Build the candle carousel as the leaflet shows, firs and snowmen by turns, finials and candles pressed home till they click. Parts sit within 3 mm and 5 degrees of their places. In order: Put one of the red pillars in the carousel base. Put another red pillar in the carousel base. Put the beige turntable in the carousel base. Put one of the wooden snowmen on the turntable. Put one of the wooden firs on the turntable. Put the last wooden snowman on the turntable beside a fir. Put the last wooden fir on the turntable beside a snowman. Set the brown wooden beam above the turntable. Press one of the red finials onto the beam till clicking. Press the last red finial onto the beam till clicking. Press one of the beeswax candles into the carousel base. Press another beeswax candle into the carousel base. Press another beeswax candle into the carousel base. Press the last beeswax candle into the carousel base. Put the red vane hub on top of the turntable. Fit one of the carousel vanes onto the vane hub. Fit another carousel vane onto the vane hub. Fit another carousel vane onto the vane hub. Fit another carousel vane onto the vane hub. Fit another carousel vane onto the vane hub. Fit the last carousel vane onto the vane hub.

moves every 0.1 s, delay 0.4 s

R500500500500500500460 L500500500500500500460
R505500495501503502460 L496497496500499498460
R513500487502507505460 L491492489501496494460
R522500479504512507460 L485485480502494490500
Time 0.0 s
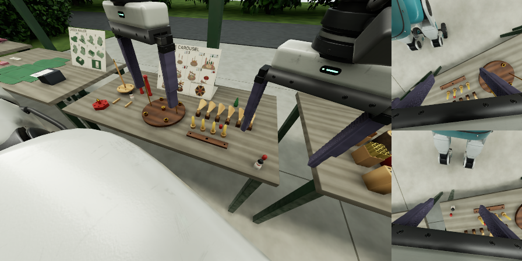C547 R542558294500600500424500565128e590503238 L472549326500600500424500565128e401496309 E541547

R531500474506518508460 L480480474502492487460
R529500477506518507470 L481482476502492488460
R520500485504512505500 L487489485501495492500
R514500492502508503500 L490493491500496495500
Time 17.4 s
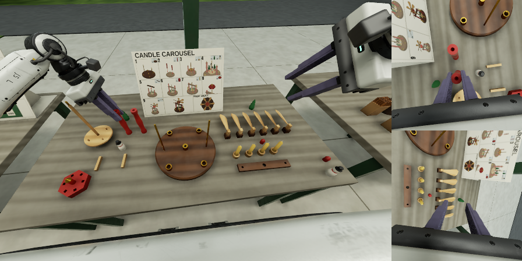C552 R566556332489583554494445583050e633527258 L420599346526597503511500401023e384550273 E494552

L518463490500494500500
L527461484500492500500e497479500
L534461481500490500500e497477499
Re500501500 L538462479500488500500e499475500
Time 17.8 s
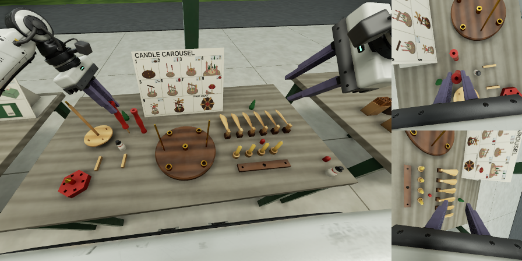C552 R566556332489583554494445583050e633527258 L421587346526597503512500401023e385546275 E494552

L540464477499488499500e504477504
L540466477499488499500e506475504
L541468477499487499500e509473505
L542470476500487499500e512476507
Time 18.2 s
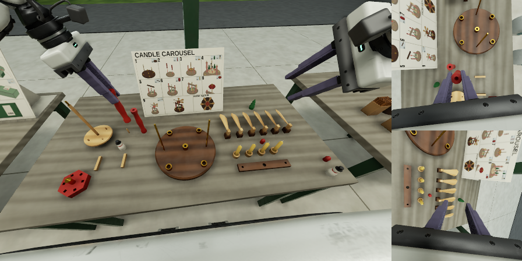C552 R566555332489583554494445583050e633527258 L434569339524597508526501403023e384537275 E494552

L542473476500487499500
L536481479499489499500
L528490484499491500500
L517502491500494500500
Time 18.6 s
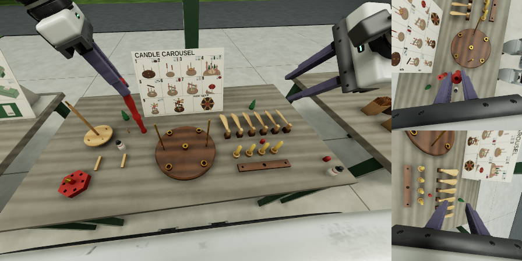C552 R566555332489583554494445583050e633527258 L452554328523597512544500410023e386526276 E494552

L507510496
L502508499
hold
L500500500
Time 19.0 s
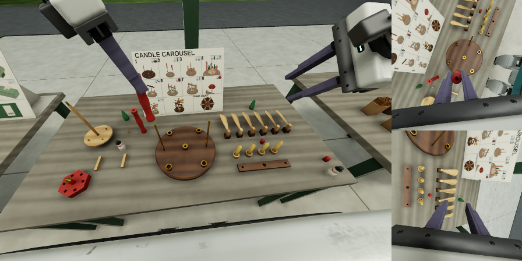C552 R566556332489583554494445583050e632527258 L467548320520597515558501418023e393518280 E494552

hold
hold
L500502500
L499505500
L499506500
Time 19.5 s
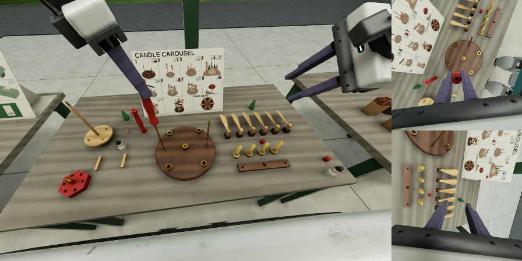C552 R566556332489583554494445583050e633527258 L468550319521597515559500419023e393520281 E494552

L499505500
L500505500
L500506500
L500505500
L500502500500500499500
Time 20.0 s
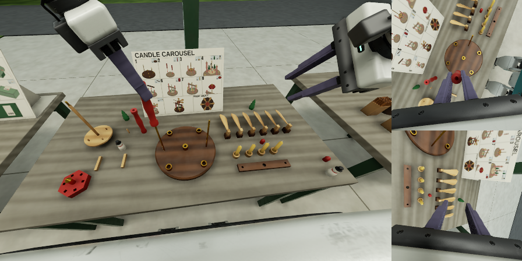C552 R566556332489583554494445583050e633527258 L468552319521597515558500419023e393520281 E494552

hold
hold
hold
L500514500
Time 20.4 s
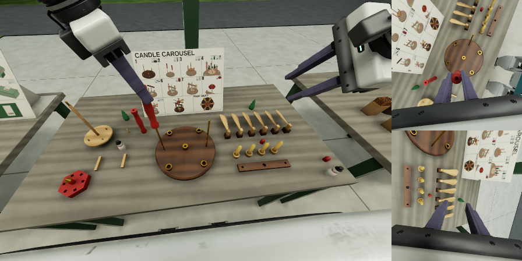C552 R566556332489583554494445583050e633527258 L467555319521597515559500419023e392522280 E494552

L500529500
L500537500
L500540500
L500542500
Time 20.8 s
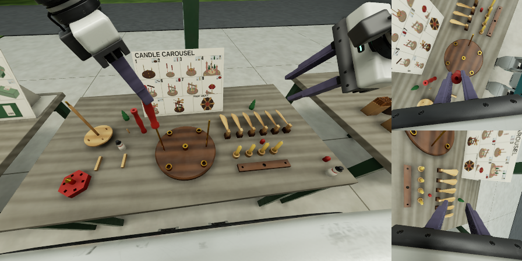C552 R566556332489583554494445583050e633527258 L467555319521596515559500419023e392522280 E494552

L500542500
L500541500
L500539500
L500530500
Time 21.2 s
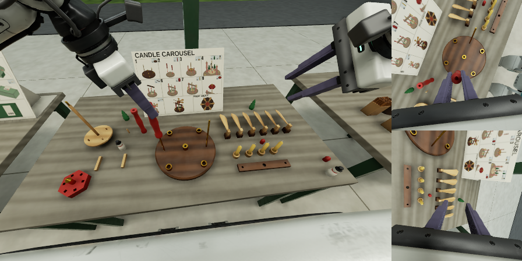C552 R566556332489583554494445583050e633527258 L468570319521596515559500419023e389530279 E494552

L500518500
L500509500
L500502500
hold
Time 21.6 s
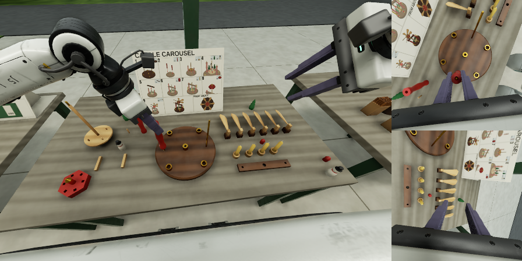C552 R566556332489583554494445583050e633527258 L468589319521596515559500419023e387539278 E494552

hold
L500500500500500500513
hold
hold
hold
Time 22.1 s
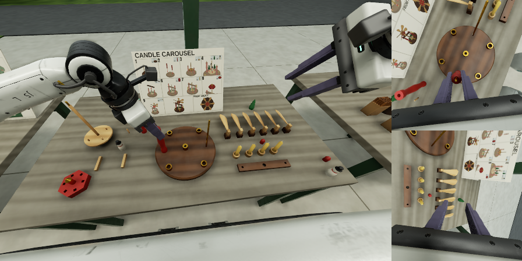C552 R566556332489583554494445583050e633527258 L467594319521596515559500419023e386542277 E494552

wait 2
L500492500
L500479500e501486502
L500469500
L500464500
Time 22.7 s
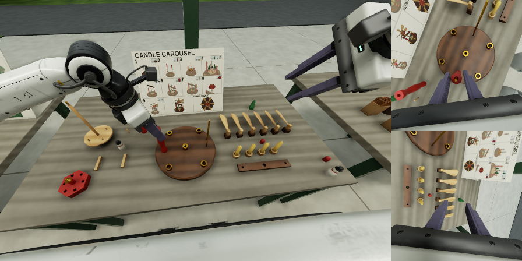C552 R566556332489583554494445583050e633527258 L467594319522596515559500419036e386542277 E494552

L497468503499500501500
L491478508498500502500
L482488517497500504512
L471496528496499506500
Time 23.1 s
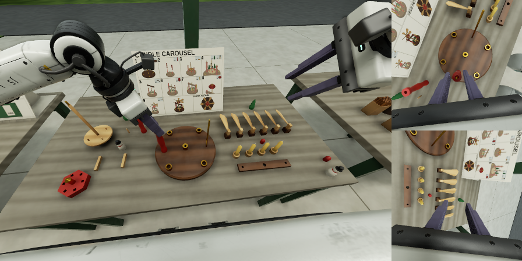C552 R566555332489583554494445583050e632527258 L467585319521596516559500419036e387537278 E494552

L463504535495499508500
L460511538494500508500
L461516537495500508500
L462520534495499508500
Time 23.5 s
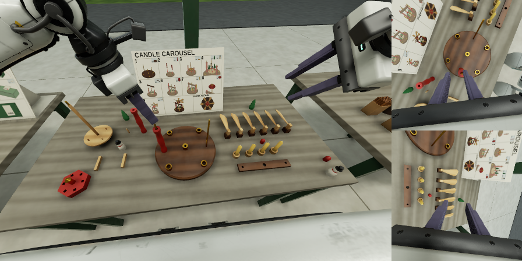C552 R566555332489583554494445583050e632527258 L463575324518597513559500419036e389531279 E494552

L470522528496500507500
L481522518498500505500
L490516510
L496507504
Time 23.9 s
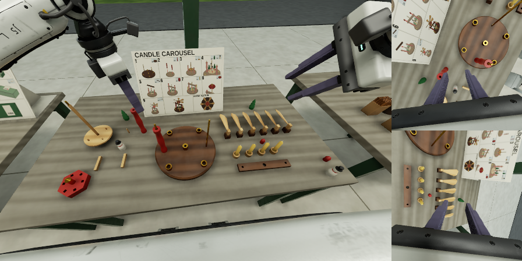C552 R566555332489583554494445583050e632527258 L446578339507600504559499419048e393531283 E494552

L499502501501500501500
hold
hold
L500508500
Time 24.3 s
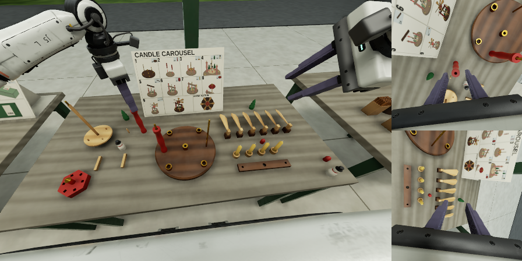C552 R566555332489583554494445583050e632527258 L437587348501600499560499420048e397533286 E494552

L499518500
L499524500
L500523500
L500518500
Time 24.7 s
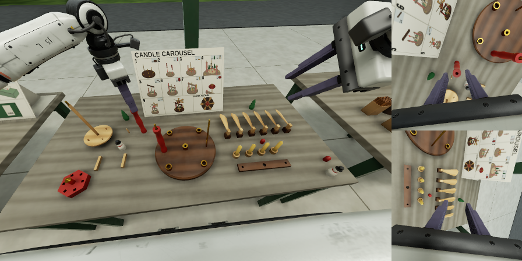C552 R566555332489583554494445583050e632527258 L437587348500600500560500420048e397533286 E494552

L500511500500500500460
L500506500500500500460
L500503500500500500460
hold
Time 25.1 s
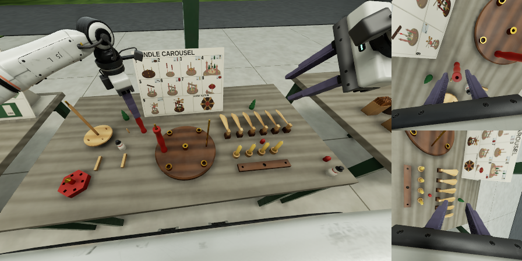C552 R566555332489583554494445583050e633527258 L437596348500600500560500420048e397537285 E494552

L500500500500500500466
hold
hold
hold
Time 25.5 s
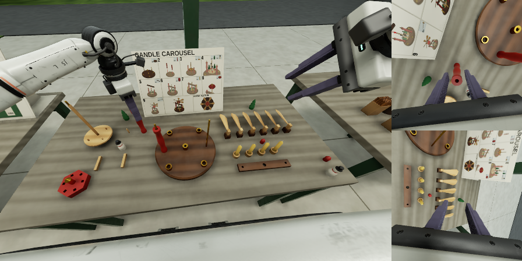C552 R566555332489583554494445583050e633527258 L437600348500600500560500420034e396539285 E494552

hold
L500488500
L500477500
L501473500
L503474499
L513473496
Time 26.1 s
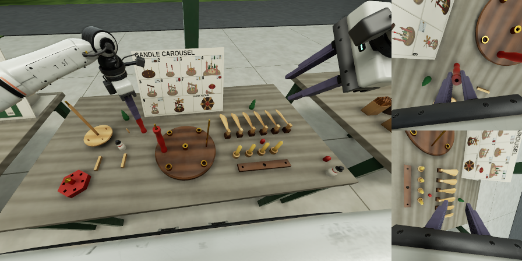C552 R566555332489583554494445583050e633527258 L437599348500600500560500420022e397539285 E494552

L525471491
L537468487
L545466485e519473507
L549468484500501500500e523468507
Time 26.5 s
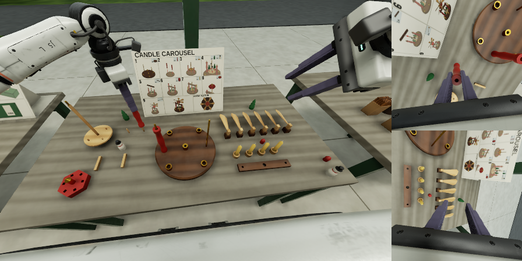C552 R566555332489583554494445583050e633527258 L438588348500600500560500420022e397534286 E494552

L550469483e527467506
L550471483e529473505
L551471483e533472503
L552473483e536473502
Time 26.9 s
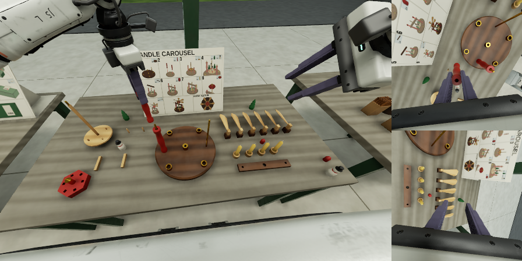C552 R566555332489583554494445583050e633527258 L455573342499600500560501420022e404525289 E494552

L552473483
L552475482
L552478482e542479495
L547483484e540480492
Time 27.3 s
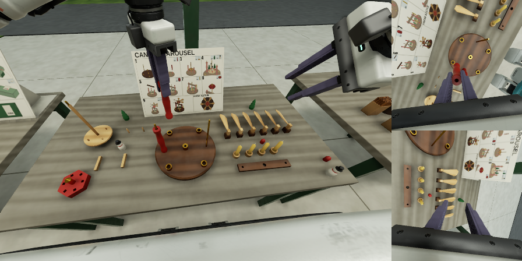C552 R566555332489583554494445583050e633527258 L478560334499600500559501419022e417512291 E494552

L540490487
L525501492
L511509497
L503508499
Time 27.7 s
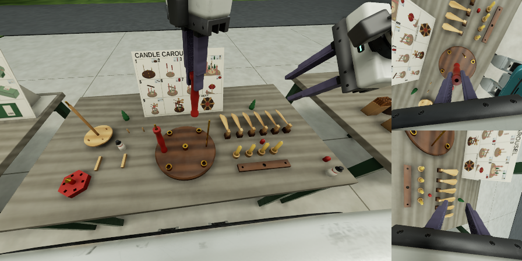C552 R566556332489583554494445583050e632527258 L501550326499600500559501419022e436502291 E494552

L500503500
hold
hold
hold
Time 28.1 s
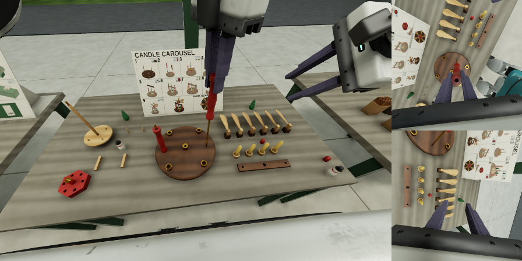C552 R566555332489583554494445583050e633527258 L511551323499600500559501419022e446500289 E494552

L499502500
L498505500500500499500
L499506500
L500505500
L500505500
L500505500
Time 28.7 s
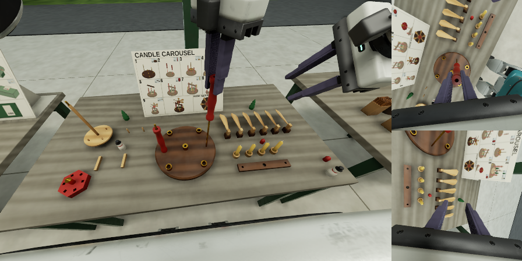C552 R566555332489583554494445583050e632527258 L510551323500600500559500419022e445501290 E494552

L500505500
hold
hold
hold
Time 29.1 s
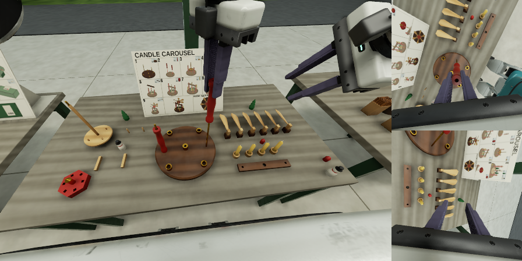C552 R566555332489583554494445583050e632527258 L510554323500600500559500419022e444502291 E494552

L500514500
L500528500
L499537500
L500540500
